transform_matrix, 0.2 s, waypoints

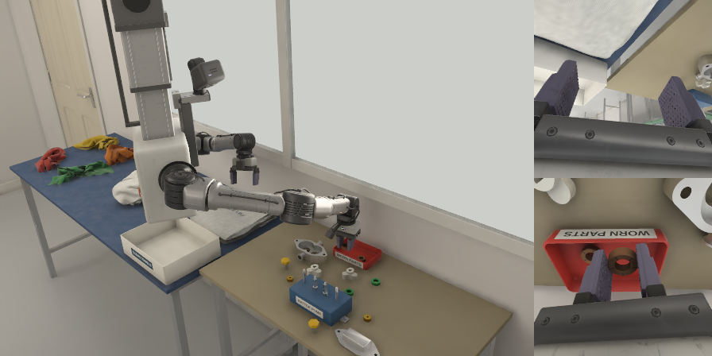R 618 -205 74, -1 0 -100, -68 73 1, 31. L 326 221 190, -14 -32 -94, 79 -61 9, 94. Base. Camera -3 -1705 1173, 19 87 -45, 97 -25 -6
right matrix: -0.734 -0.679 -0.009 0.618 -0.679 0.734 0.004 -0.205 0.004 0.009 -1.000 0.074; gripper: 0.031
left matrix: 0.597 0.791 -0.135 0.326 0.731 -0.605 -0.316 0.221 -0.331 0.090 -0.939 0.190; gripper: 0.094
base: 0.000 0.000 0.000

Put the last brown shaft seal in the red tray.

right matrix: -0.829 -0.559 0.003 0.640 -0.559 0.829 0.000 -0.184 -0.003 -0.002 -1.000 0.064; gripper: 0.020
left matrix: 0.597 0.791 -0.135 0.326 0.730 -0.605 -0.317 0.220 -0.332 0.091 -0.939 0.190
